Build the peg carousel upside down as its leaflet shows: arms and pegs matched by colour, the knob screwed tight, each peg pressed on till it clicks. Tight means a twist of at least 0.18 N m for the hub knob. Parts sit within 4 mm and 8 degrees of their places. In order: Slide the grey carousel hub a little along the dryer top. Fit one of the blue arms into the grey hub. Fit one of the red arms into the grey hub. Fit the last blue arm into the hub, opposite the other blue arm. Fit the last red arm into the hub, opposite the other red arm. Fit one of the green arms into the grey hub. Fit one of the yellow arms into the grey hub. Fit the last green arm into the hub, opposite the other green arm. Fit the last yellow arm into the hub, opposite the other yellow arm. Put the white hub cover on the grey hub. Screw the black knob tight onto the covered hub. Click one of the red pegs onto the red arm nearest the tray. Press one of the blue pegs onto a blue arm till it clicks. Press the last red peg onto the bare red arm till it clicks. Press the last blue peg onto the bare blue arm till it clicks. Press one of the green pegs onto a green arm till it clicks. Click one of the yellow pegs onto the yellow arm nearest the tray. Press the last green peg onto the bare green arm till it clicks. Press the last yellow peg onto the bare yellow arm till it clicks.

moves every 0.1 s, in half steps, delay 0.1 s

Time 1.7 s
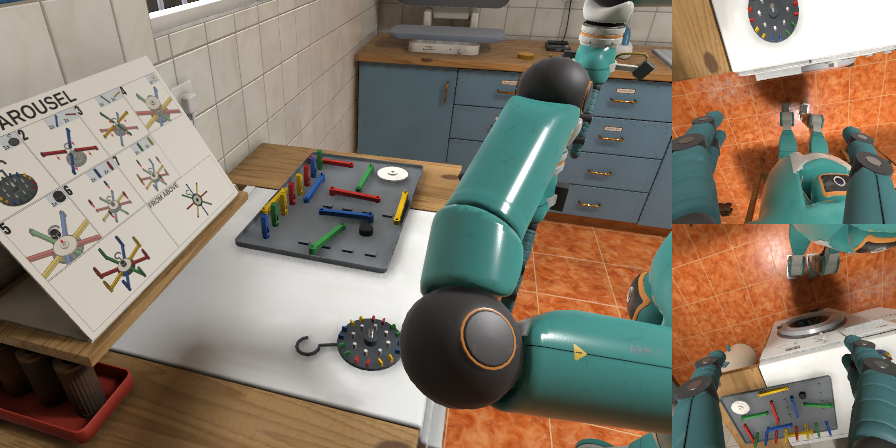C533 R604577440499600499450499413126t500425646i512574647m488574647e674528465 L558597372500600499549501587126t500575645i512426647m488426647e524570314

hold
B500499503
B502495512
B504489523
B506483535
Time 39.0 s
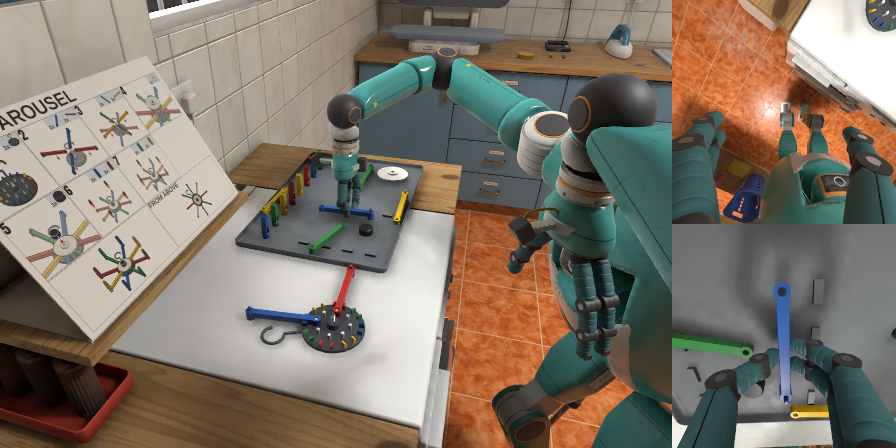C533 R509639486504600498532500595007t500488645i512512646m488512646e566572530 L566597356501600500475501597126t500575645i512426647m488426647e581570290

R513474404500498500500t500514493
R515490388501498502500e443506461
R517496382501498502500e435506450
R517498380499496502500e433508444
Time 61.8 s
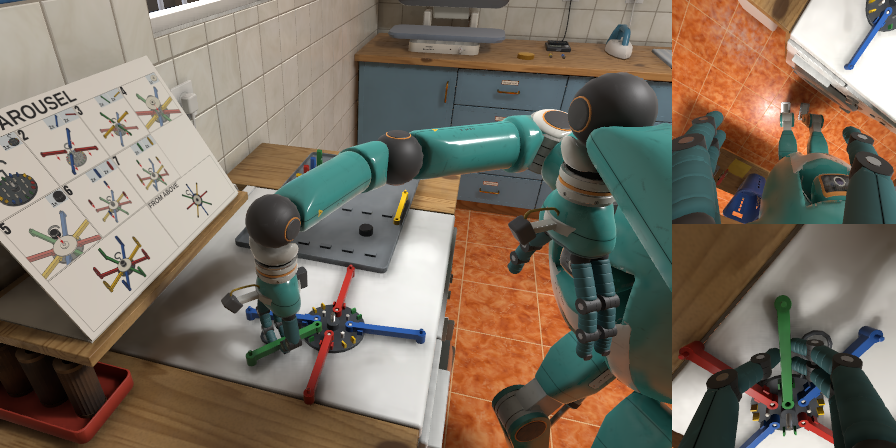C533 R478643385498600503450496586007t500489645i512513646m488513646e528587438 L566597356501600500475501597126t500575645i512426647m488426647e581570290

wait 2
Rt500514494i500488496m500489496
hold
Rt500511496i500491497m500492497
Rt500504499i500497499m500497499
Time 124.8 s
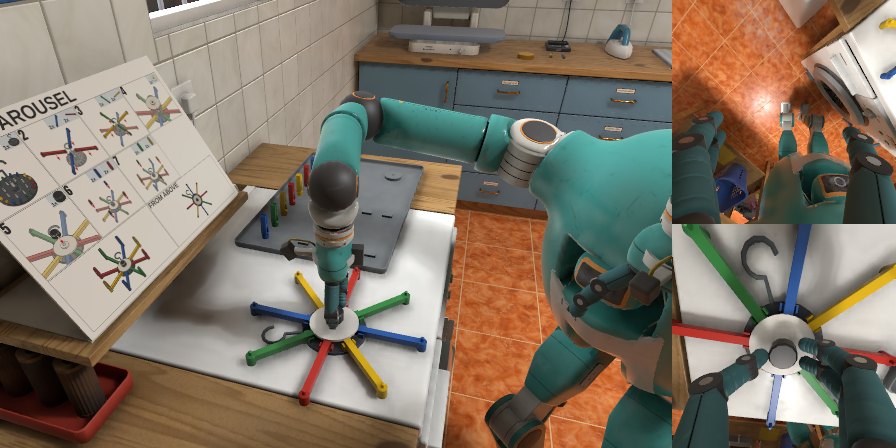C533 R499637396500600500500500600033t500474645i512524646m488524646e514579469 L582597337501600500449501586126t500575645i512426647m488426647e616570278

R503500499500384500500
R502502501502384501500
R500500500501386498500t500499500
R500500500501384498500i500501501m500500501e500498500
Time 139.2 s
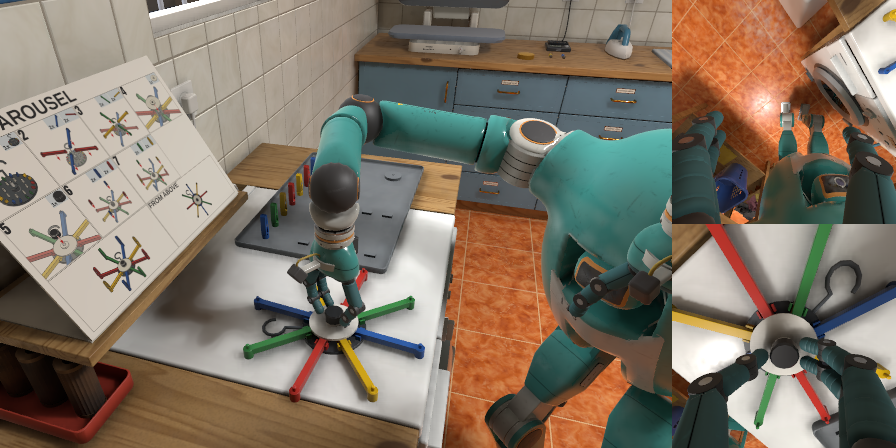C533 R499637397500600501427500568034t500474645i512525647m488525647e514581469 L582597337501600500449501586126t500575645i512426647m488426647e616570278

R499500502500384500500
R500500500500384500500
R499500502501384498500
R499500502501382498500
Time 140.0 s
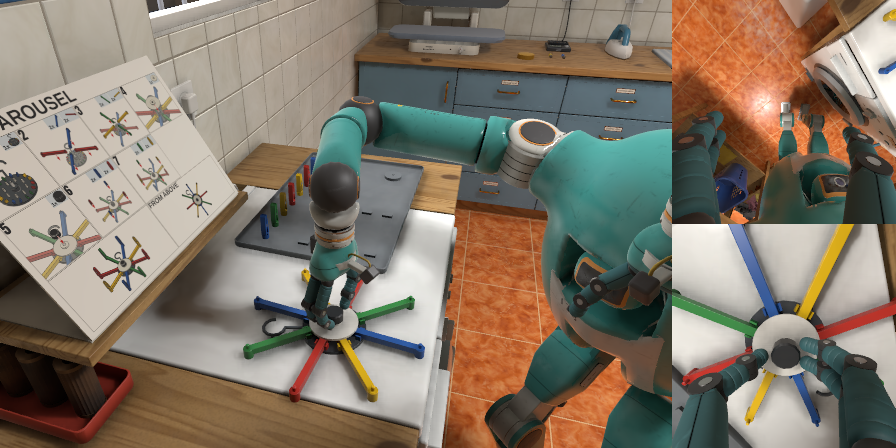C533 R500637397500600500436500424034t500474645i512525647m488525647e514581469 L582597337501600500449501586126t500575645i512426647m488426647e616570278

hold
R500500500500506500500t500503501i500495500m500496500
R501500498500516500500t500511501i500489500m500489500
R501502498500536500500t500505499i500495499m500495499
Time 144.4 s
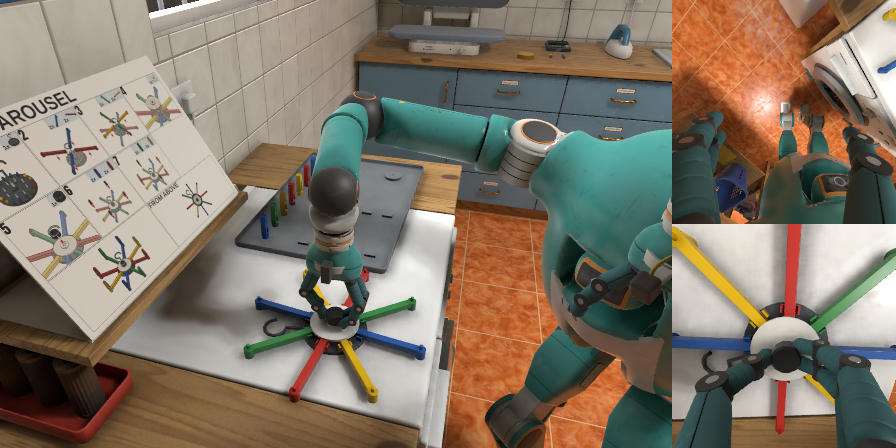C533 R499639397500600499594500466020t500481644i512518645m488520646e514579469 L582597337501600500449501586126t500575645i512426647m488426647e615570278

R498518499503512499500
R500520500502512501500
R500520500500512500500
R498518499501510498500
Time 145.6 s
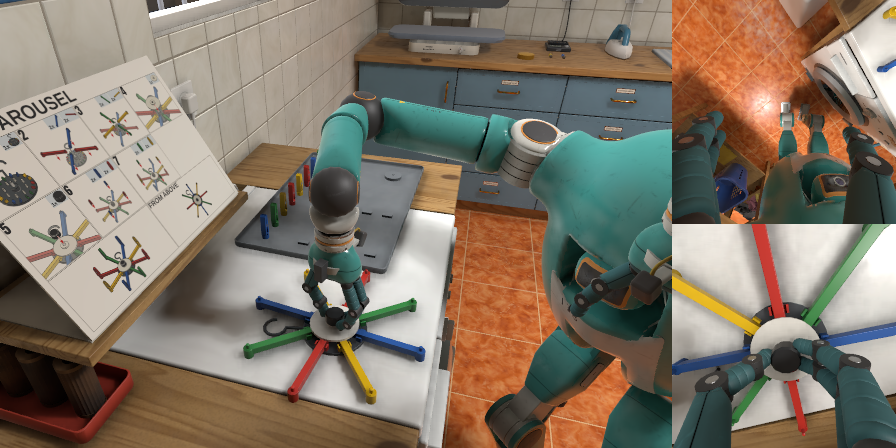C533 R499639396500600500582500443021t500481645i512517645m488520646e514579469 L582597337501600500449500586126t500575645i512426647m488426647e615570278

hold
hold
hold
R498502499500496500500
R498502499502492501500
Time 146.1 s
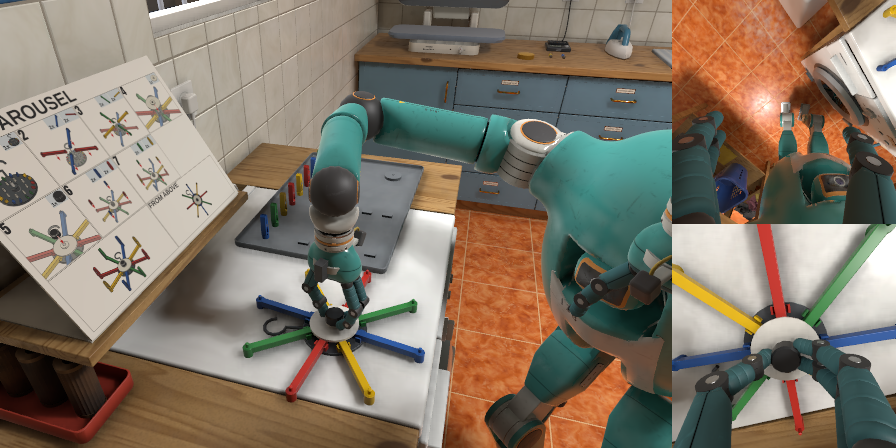C533 R499639396500600500584500445021t500481645i512518645m488520646e514579469 L582597337501600500449501586126t500575645i512426647m488426647e615570278

R498502499502492501500
hold
hold
R500502500500496500500
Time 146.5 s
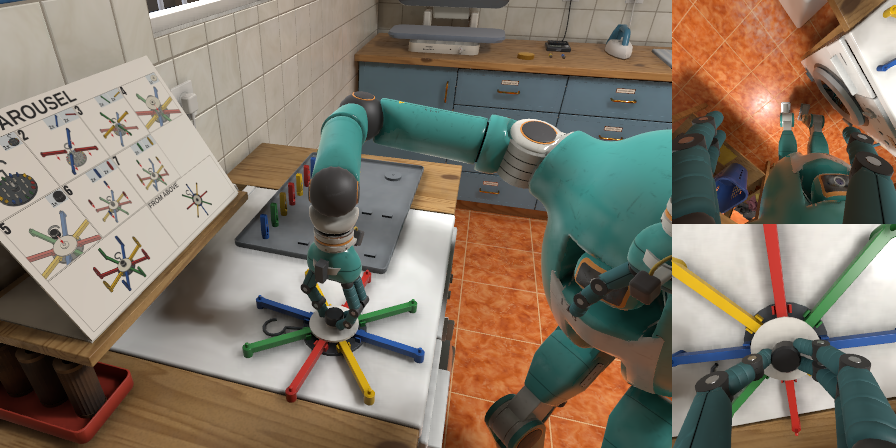C533 R499639396500600500586500449021t500481645i512518645m488519646e514579469 L582597337501600500449501586126t500575645i512426647m488426647e615570278

R500502500500492500500
hold
hold
hold
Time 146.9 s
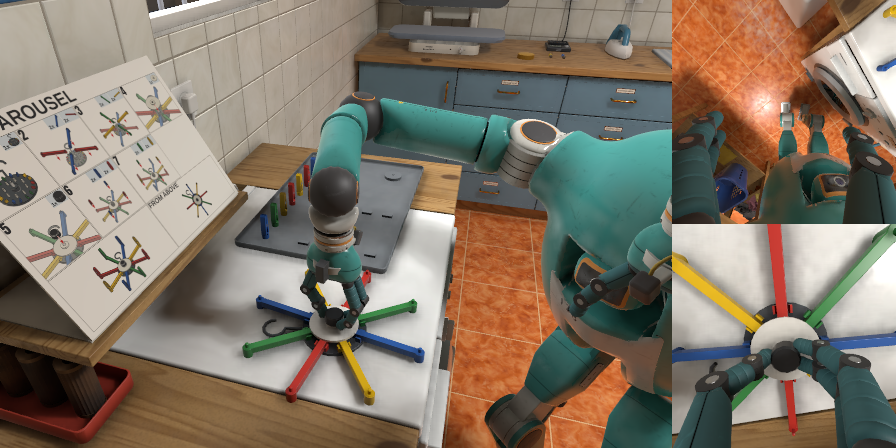C533 R499639396500600500588500452021t500481645i512518645m488519646e514579469 L582597337501600500449501586126t500575645i512426647m488426647e615570278

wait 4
R499500502t500512495i500491497m500491497
Rt500499500i500499500m500499500
R500498500t500499500i500501500m500501500
R500496500t500498500i500503500m500503500
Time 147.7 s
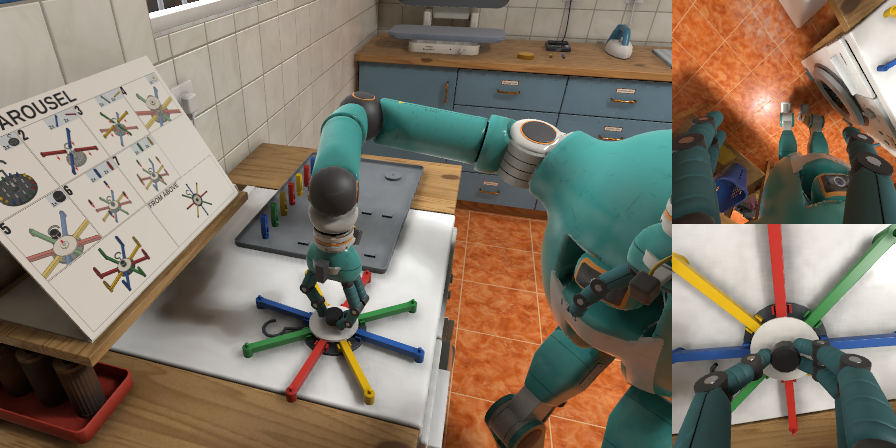C533 R499639396500600500588500452023t500479645i512518645m488520646e514579469 L582597337501600500449501586126t500575645i512426647m488426647e615570278

R500484500t500498500i500504500m500504500
R500474500t500493500i500508500m500507500
R500472500t500493500i500508501
R500478500
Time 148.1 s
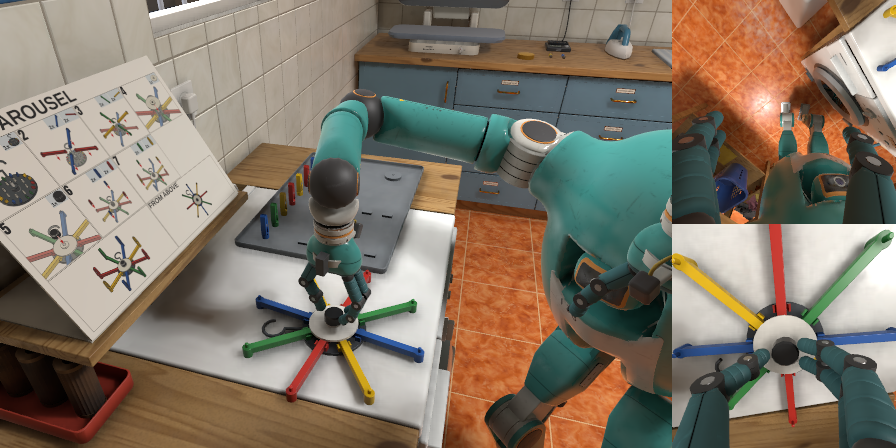C533 R499635396500600500588500452033t500474645i512524645m488525646e514578469 L582597337501600500449501586126t500575645i512426647m488426647e615570278

R500486500
hold
Rm500501500
hold
R498500503t500503500i500497500m500497500
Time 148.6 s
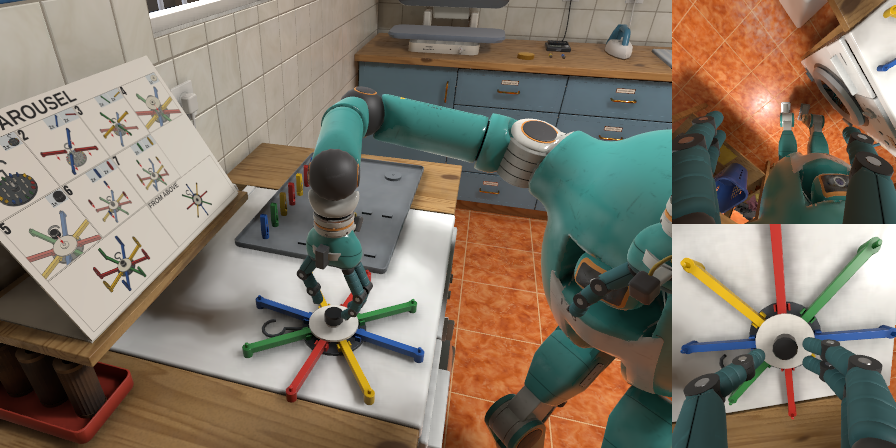C533 R499632396500600500588500452041t500470645i512528646m488528646e514577469 L582597337501600500449501586126t500575645i512426647m488426647e615570278

R493486522t500504500i500496500m500496500
R488474546500502500500t500504500
R481478576500506500500t500504500i500496500m500496500
R478488599501508498500t500504500i500496500m500496500
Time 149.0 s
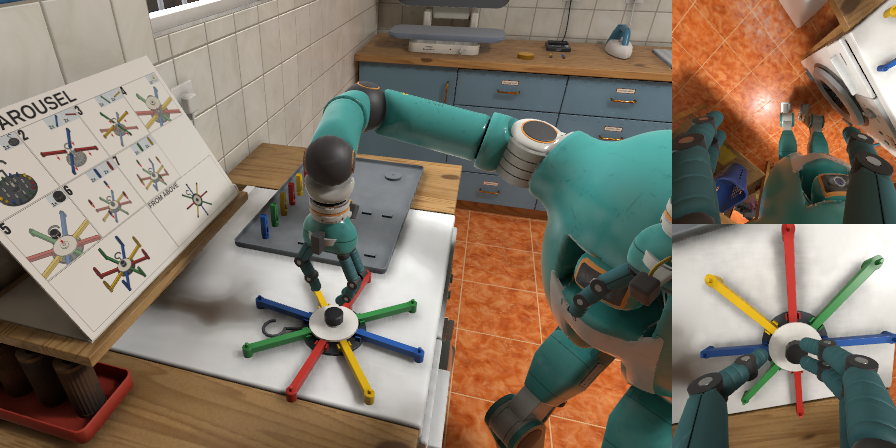C533 R497629404499600500587500451034t500474645i512525646m488525646e516575473 L582597337501600500449500586126t500575645i512426647m488426647e615570278

R474494611501508498500t500504500i500496500m500496500
R472496614500510500500t500501500i500499500m500499500
R473496615500512500500t500505498i500496499m500496499
R473494615500512500500t500502500i500498500m500498500
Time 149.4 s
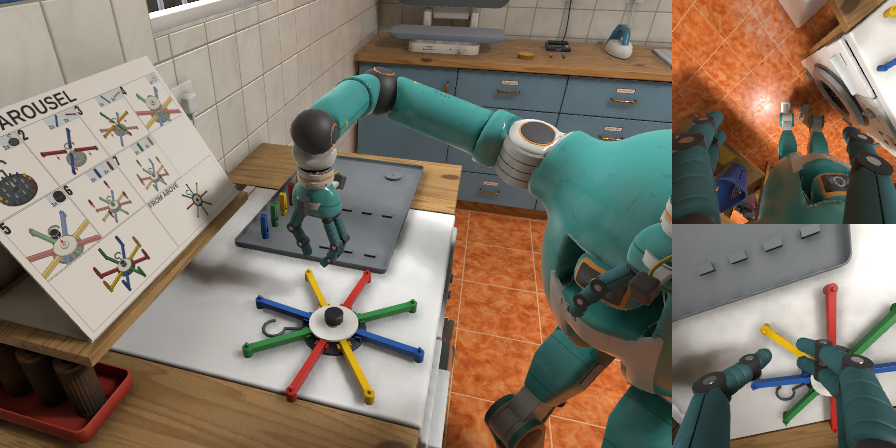C533 R491627428500600500583500445027t500478645i512521646m488522646e525573491 L582597337501600500449500586126t500575645i512426647m488426647e615570278

R472496614503512499500t500505499i500496499m500496499
R472496614503512499500t500510497i500492498m500492498
R472496614500512500500t500501500i500499500m500499500
R473494612500512500500t500496502i500502502m500502502
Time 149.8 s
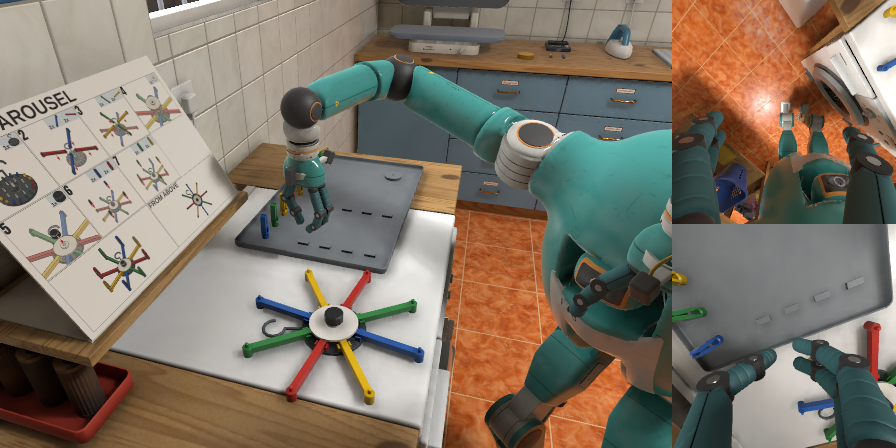C533 R485626454500600500578500437013t500485643i512516645m488516645e536570505 L582597337501600500449500586126t500575645i512426647m488426647e616570278

R473496615501512498500i500504502m500504502
R473496615501512498500
R472496614500510500500
R471496611502510501500i500501500
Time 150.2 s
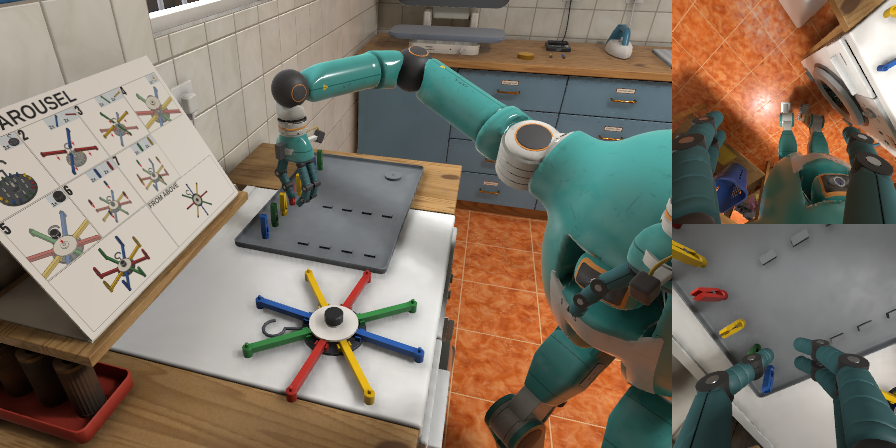C533 R480625479500600500572500430022t500480646i512519647m488519647e545567512 L582597337501600500449500586126t500575645i512426647m488426647e615570278

R475498600502508501500
R481502584500506500500
R484510563
R490516539502502501500
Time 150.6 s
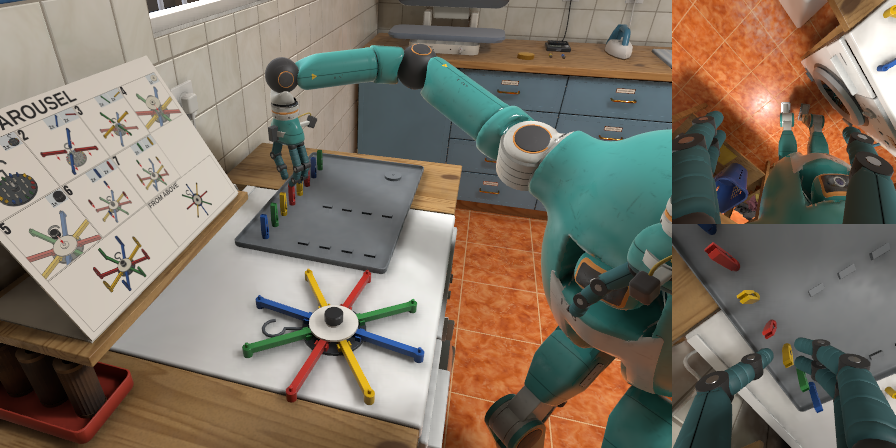C533 R475625501500600500568500426023t500480646i512519647m488519647e548566513 L582597337501600500449500586126t500575645i512426647m488426647e615570278

R496512518
R499504506
hold
hold
hold
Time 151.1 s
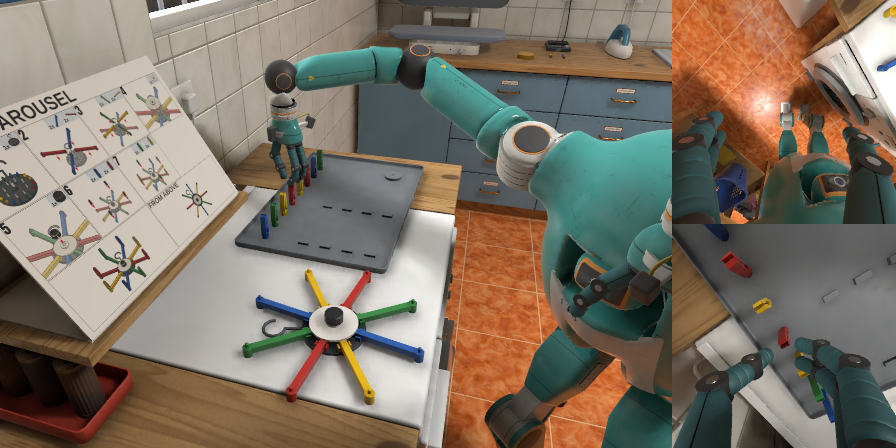C533 R474627504500600501567501426023t500480646i512519647m488519647e547567513 L582597337501600500449501586126t500575645i512426647m488426647e615570278

hold
hold
R501502498
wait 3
R499522502498502499500t500505500i500495500m500495500
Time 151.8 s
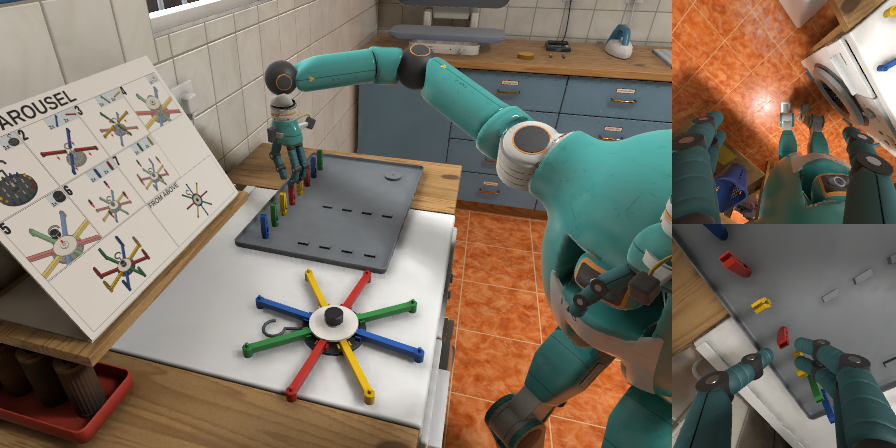C533 R474627504500600501568501426023t500480646i512519647m488519647e547567513 L582597337501600500449501586126t500575645i512426647m488426647e615570278

R499544502498504499500
R500544500t500505500i500495500m500495500
R501532498t500505500i500495500m500495500
R500522500t500505500i500495500m500495500
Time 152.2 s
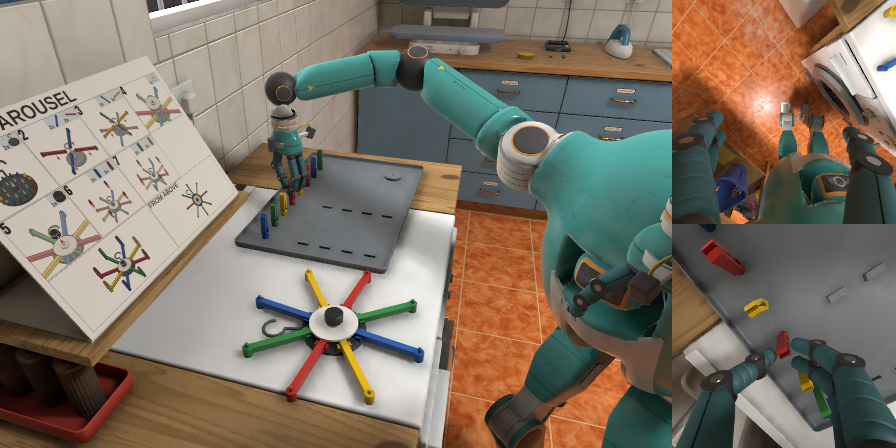C533 R474634504500600500566500425014t500484646i512515647m488515647e547567513 L582597337501600500449501586126t500575645i512426647m488426647e615570278

R500514500t500505500i500495500m500495500
R500508500t500505500i500495500m500495500
Rt500500499i500500499m500495500
Rt500499499i500500499m500494499
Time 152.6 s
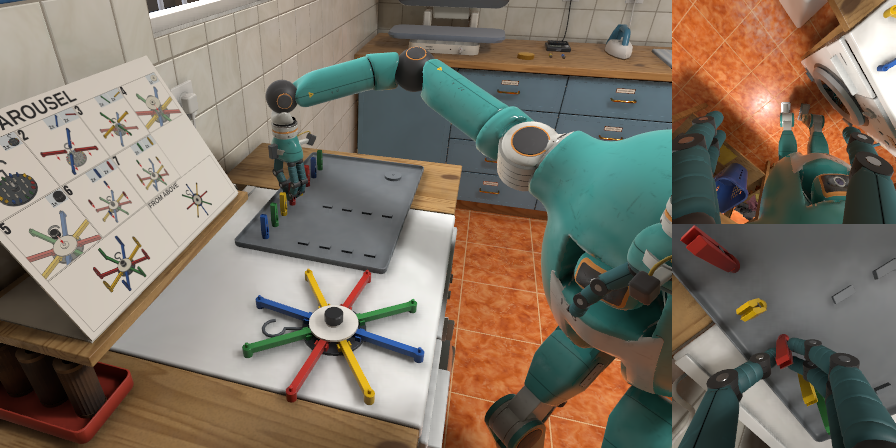C533 R474637504500600500566500425005t500488646i512512647m488510647e546568513 L582597337501600500449501586126t500575645i512426647m488426647e615570278

Rt500510495i500491496m500494497
Rt500520491i500484494m500489494
Rt500526486i500478490m500485491
Rt500522488i500477489m500488493
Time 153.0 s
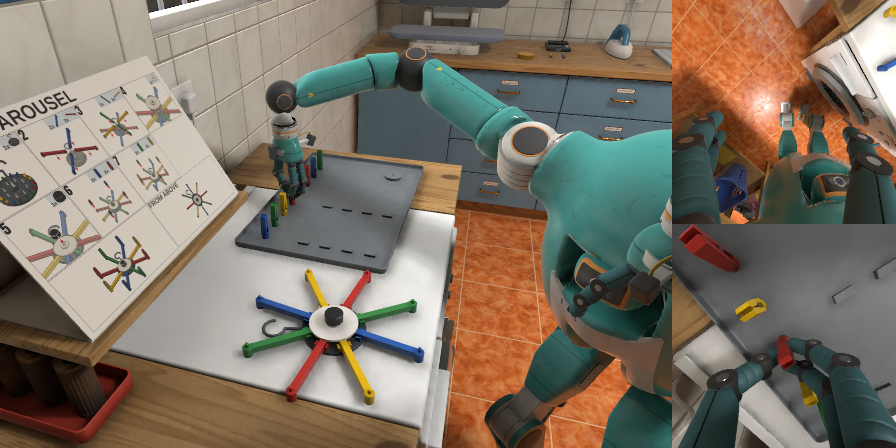C533 R474638504500600500566500425000t500491644i512512647m488502644e546568513 L582597337501600500449501586126t500575645i512426647m488426647e615570278

Rt500519489i500475488
R500498500m500491495
hold
R497498501
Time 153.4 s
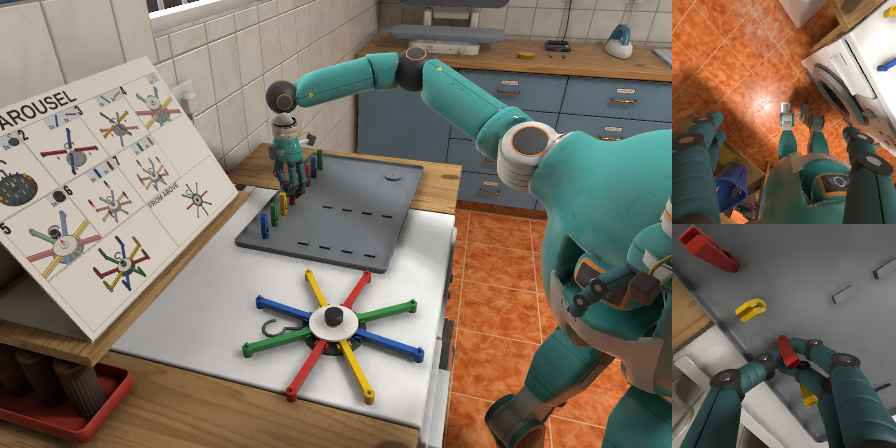C533 R474637504500600500566500425000t500494644i512513647m488499643e546568513 L582597337501600500449501586126t500575645i512426647m488426647e615570278

hold
R500500500
R500500500
R500494500
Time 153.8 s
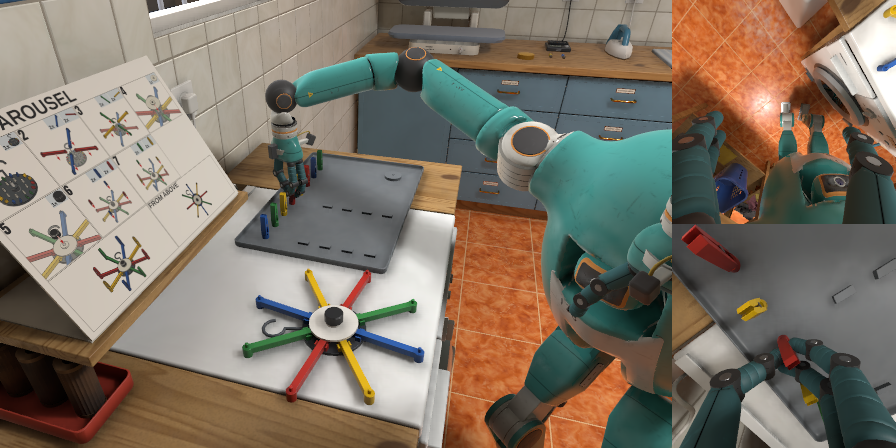C533 R474637504500600500566500425000t500494644i512513647m488499643e546568513 L582597337501600500449501586126t500575645i512426647m488426647e615570278

R500486500
R501462498
R503432495
R513424475
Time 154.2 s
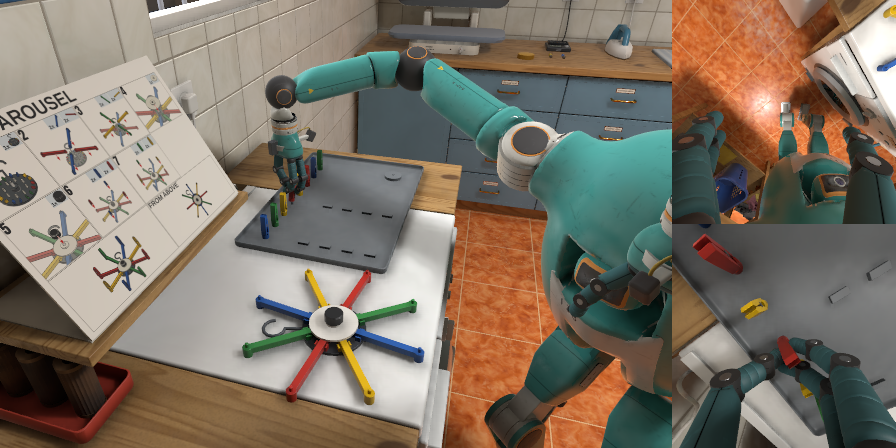C533 R474633504500600500566500425000t500494644i512513647m488499643e547567513 L582597337501600500449501586126t500575645i512426647m488426647e615570278

R532442445499502497500t500518490i500474487
R545470420499504497500
R550494408499506497500
R553508403499506494500
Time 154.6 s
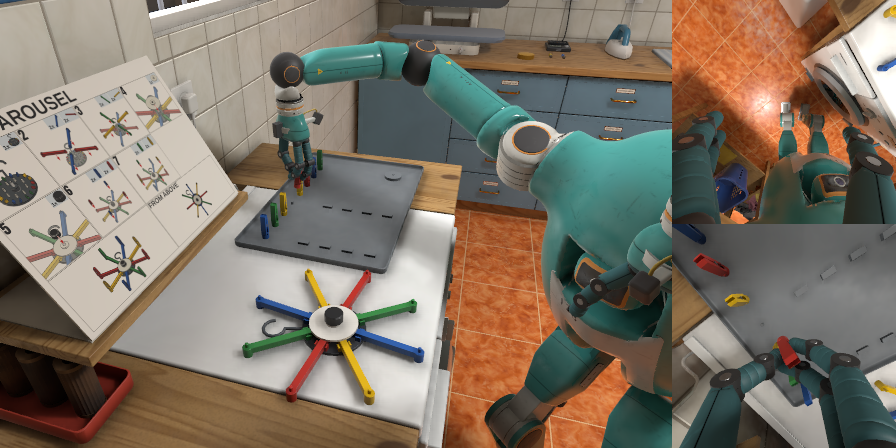C533 R480621493501600500565499424000t500494644i512513647m488499643e550564514 L582597337501600500449501586126t500575645i512426647m488426647e615570278

R553514403497506493500
R552514405496506495500
R553512403498506496500
R553512403499506494500
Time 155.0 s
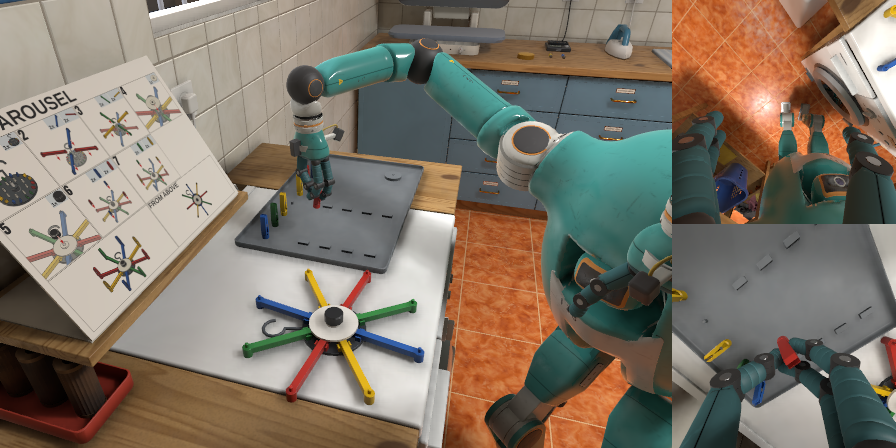C533 R491623472504600498561496421000t500494644i512513647m488499643e550564514 L582597337501600500449501586126t500575645i512426647m488426647e615570278

R553512403497506493500
R552512405496506495500
R551512402496506495500
R549512406496506495500
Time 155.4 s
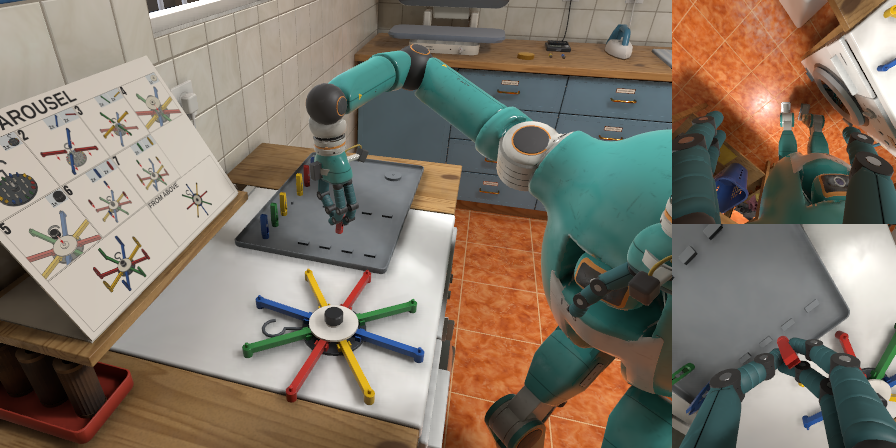C533 R503626450508600497558493418000t500494644i512513647m488499643e544567510 L582597337501600500449501586126t500575645i512426647m488426647e615570278

R547512414e456518465
R541510427497504498500t500517491i500473486
R531506442
R519504465
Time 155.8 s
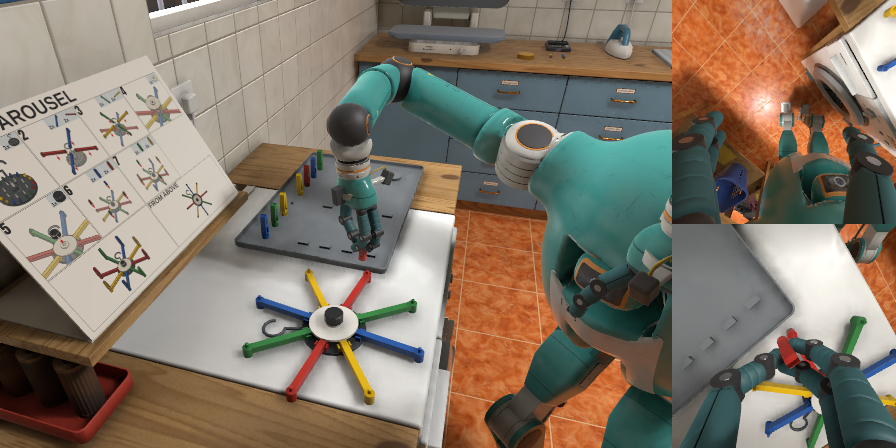C533 R513629431510599495554490417000t500494644i512513647m488499643e534571503 L582597337501600500449501586126t500575645i512426647m488426647e615570278

R508502486
hold
R500500500
hold
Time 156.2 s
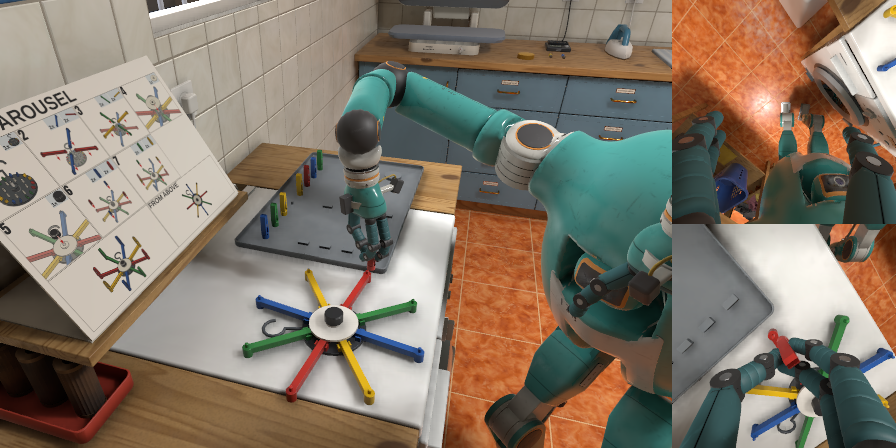C533 R516629426510599494554489416000t500493644i512512647m488499642e531572500 L582597337501600500449501586126t500575645i512426647m488426647e615570278

hold
hold
R493506515495504497500
R489512526492508495500
R493512519
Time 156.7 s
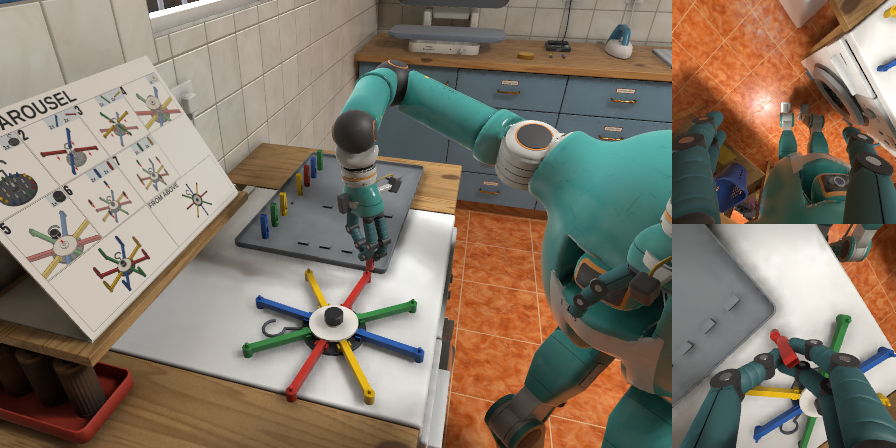C533 R515630428512599491552486416000t500493644i512512647m488499642e532572502 L582597337501600500449500586126t500575645i512426647m488426647e615570278

R499512506498502499500
R500512500
R501514498
R500516500
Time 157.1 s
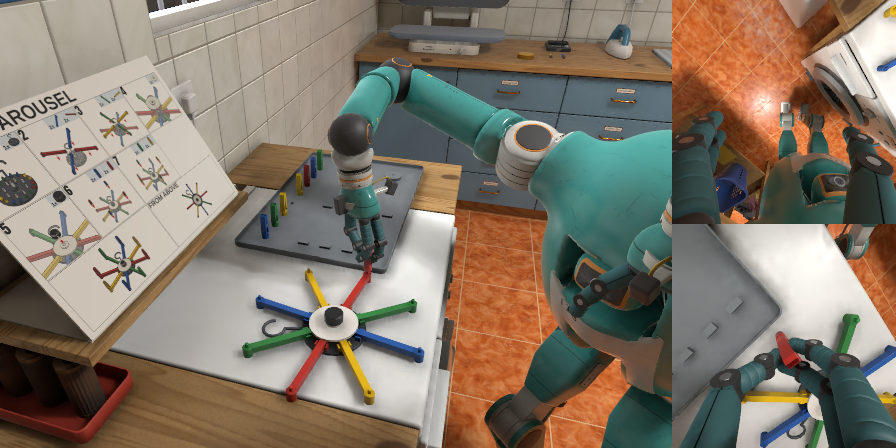C533 R514633429513599490550485415000t500493644i512512647m488499642e535572504 L582597337501600500449501586126t500575645i512426647m488426647e615570278

R500518500
R500518500t500517492i500473485
R500516500
R500506500
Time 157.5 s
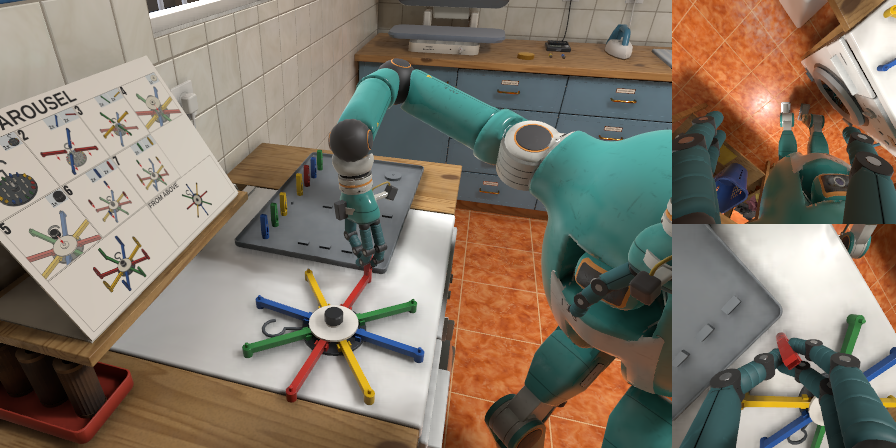C533 R514635429512599489550485415000t500493644i512512647m488499642e535572504 L582597337501600500449500586126t500575645i512426647m488426647e615570278

R502496501
R503496499
R501496498
hold
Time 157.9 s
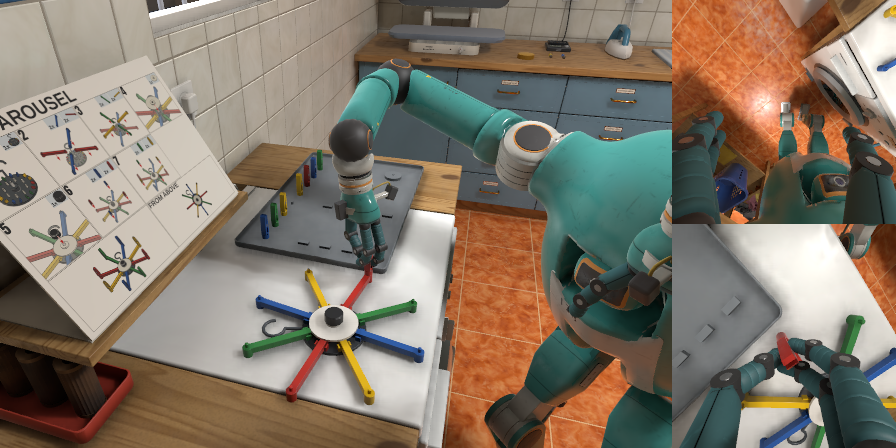C533 R515635429513599490550485415000t500493645i512512647m488499642e535572504 L582597337501600500449501586126t500575645i512426647m488426647e615570278

R500498500
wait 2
Rt500509496i500486494m500496498
Rt500500499i500499500m500499500
Rt500499500i500501500m500501500
Rt500497500i500502500m500503500
Rt500497500i500503499m500504500
Rt500491500i500507499m500512501
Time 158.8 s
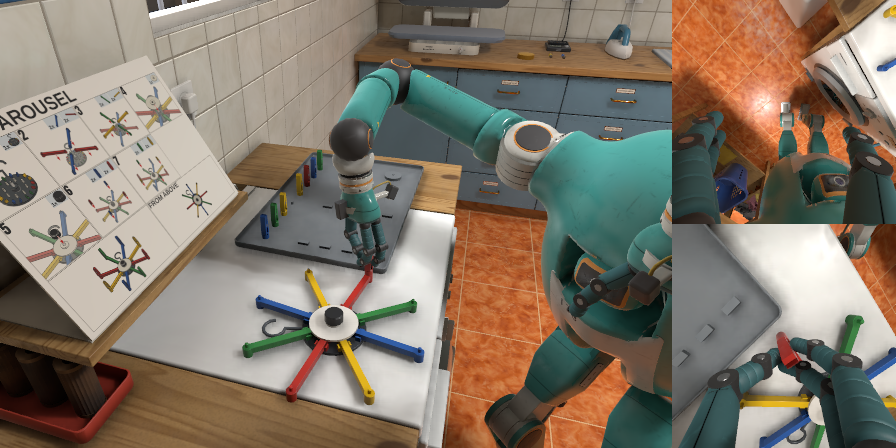C533 R515634429512599490550485415001t500490645i512515647m488501643e535572504 L582597337501600500449501586126t500575645i512426647m488426647e615570278

Rt500489500i500509499m500515502
Rt500492501i500505500m500514503
Ri500501500
Ri500498500m500505502
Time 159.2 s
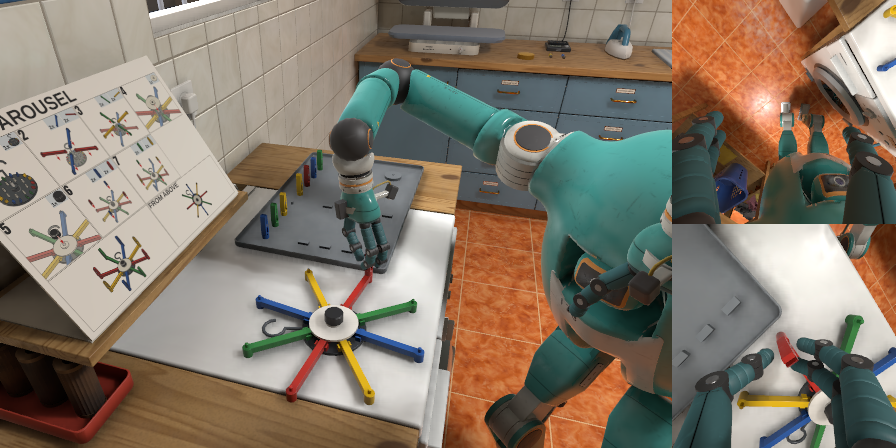C533 R515634429513599490550485415022t500480645i512522647m488515645e535572504 L582597337501600500449501586126t500575645i512426647m488426647e615570278

Rm500503501
hold
R500496500
R500488500
R500474500
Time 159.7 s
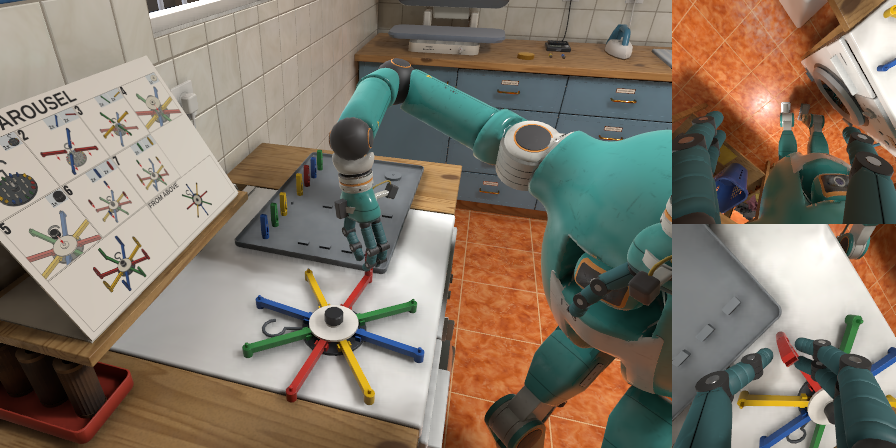C533 R515634429513599490550485415023t500479646i512520646m488519646e535572504 L582597337501600500449501586126t500575645i512426647m488426647e615570278

R500460500
R500440500
R500418500
R480422513501498503500
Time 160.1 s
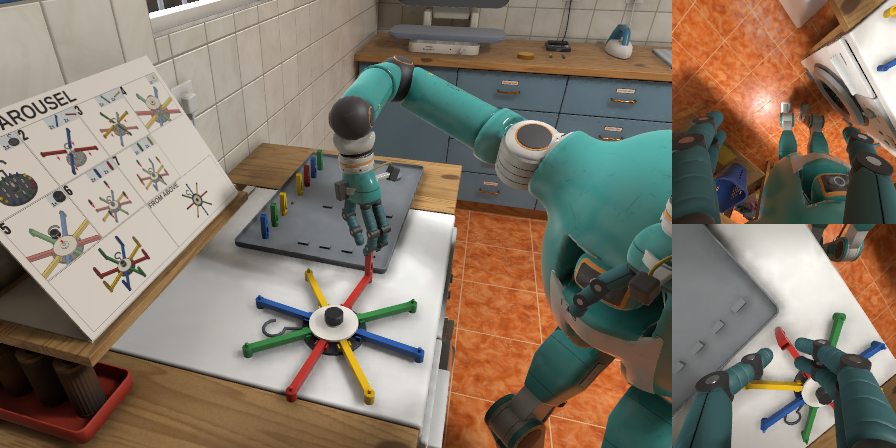C533 R515623429512599489550484415023t500479646i512520646m488519646e535571504 L582597337501600500449501586126t500575645i512426647m488426647e615570278

R446450537502494504500
R420484556504492505500
R406512564503490507500
R400524570502488508500
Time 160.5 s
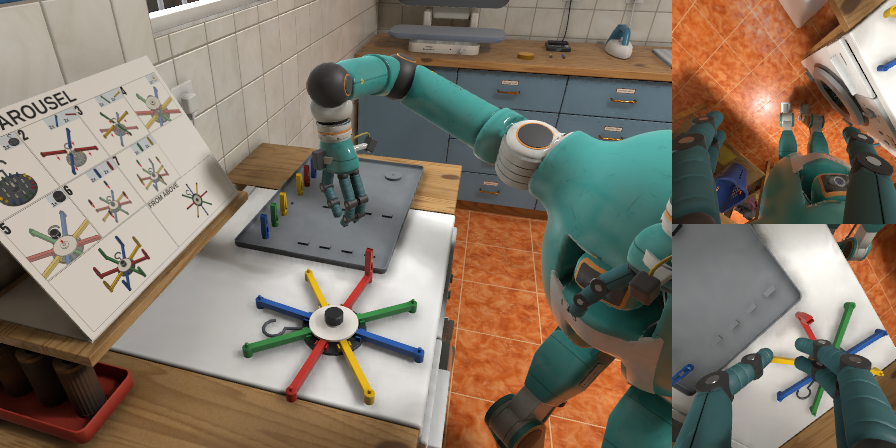C533 R502614438510599491555487417023t500479646i512520646m488519646e536569504 L582597337501600500449501586126t500575645i512426647m488426647e615570278

R400528570503488511500
R400528570503490511500
R401528568503490511500
R406528564504490509500e482510484
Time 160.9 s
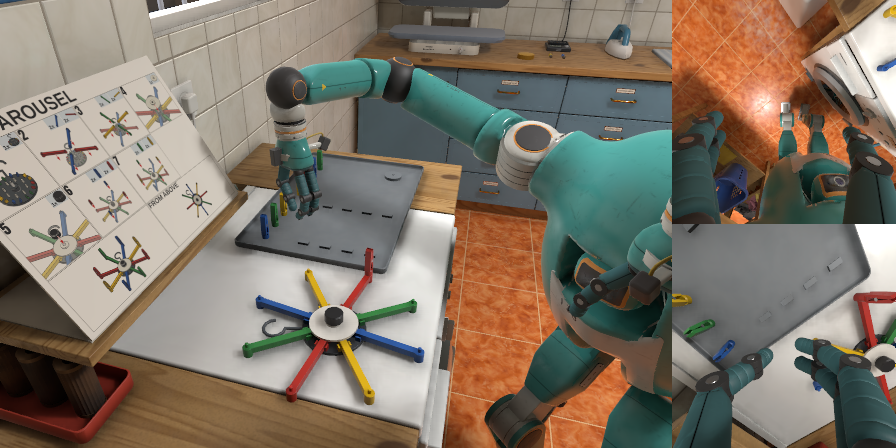C533 R480620454503600493562492422023t500479646i512520646m488519646e535571504 L582597337501600500449500586126t500575645i512426647m488426647e615570278

R415526558502492508500
R433524543502494508500
R456530529
R476526516501498503500
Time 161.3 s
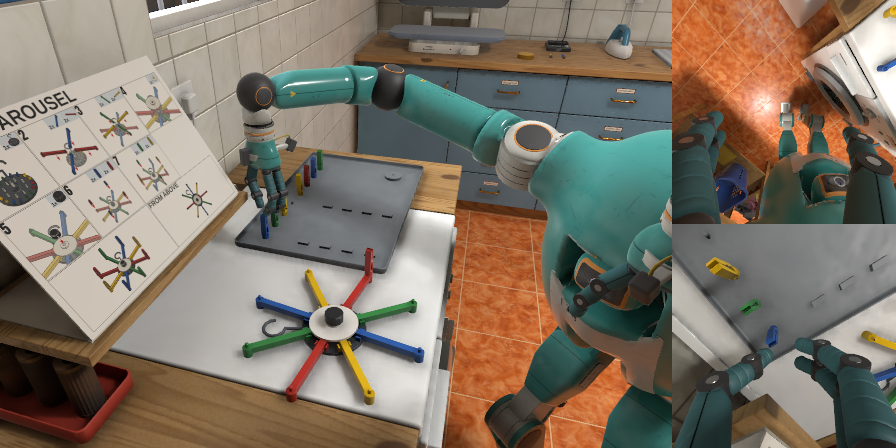C533 R463625466499600494567497426023t500479646i512520646m488519646e531574501 L582597337501600500449501586126t500575645i512426647m488426647e615570278

R490514505
hold
hold
hold
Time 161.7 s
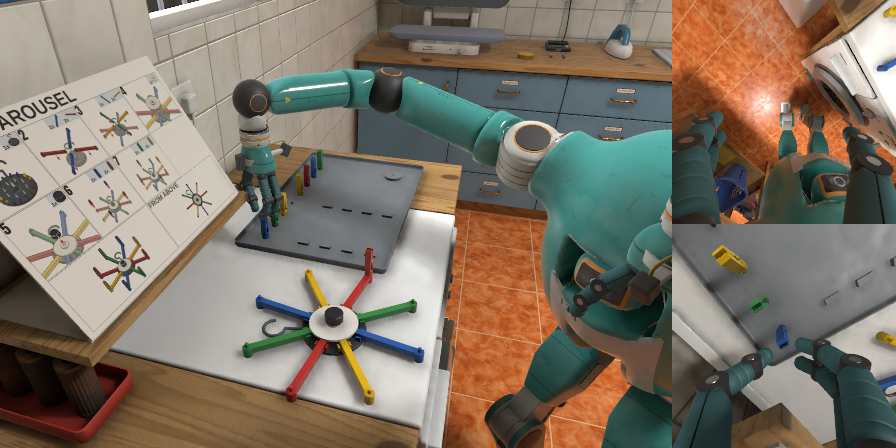C533 R461628467498600494567497426023t500479646i512520646m488519646e530575500 L582597337501600500449501586126t500575645i512426647m488426647e615570278

hold
R499520502t500506500i500495500m500495500
R499538502500502500500
R499540502t500506500
R500532500500502500500t500506500i500495500m500495500
